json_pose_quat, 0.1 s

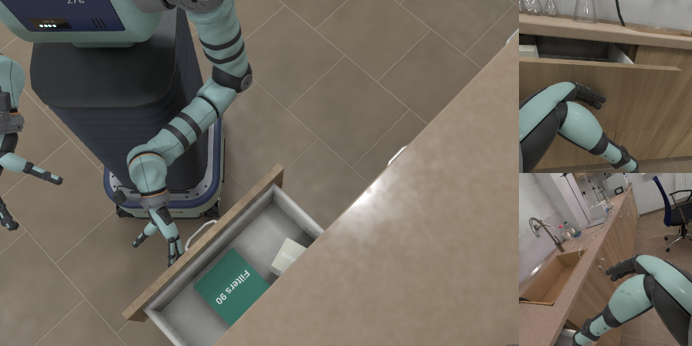R 446 -4 1167, 60 68 -41, 68 -71 -18, 81, tips 13 -10 103, 18 89 104, 3 90 105. L 476 115 810, 66 -41 -63, -52 -85 0, 81, tips 13 10 103, 18 -88 104, 4 -87 106. Camera 649 359 1952, -30 -1 -95, 0 100 -1
{"right": {"position": [0.446, -0.004, 1.167], "rotation": [0.272, -0.797, -0.266, -0.469], "gripper": 0.081, "thumb": [0.013, -0.010, 0.103], "index": [0.018, 0.089, 0.104], "middle": [0.003, 0.090, 0.105]}, "left": {"position": [0.476, 0.115, 0.810], "rotation": [0.117, 0.868, -0.246, 0.416], "gripper": 0.081, "thumb": [0.013, 0.010, 0.103], "index": [0.018, -0.088, 0.104], "middle": [0.004, -0.087, 0.106]}}

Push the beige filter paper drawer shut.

{"left": {"position": [0.503, 0.140, 0.811], "rotation": [0.101, 0.874, -0.216, 0.423], "index": [0.018, -0.089, 0.105], "middle": [0.004, -0.094, 0.104]}}
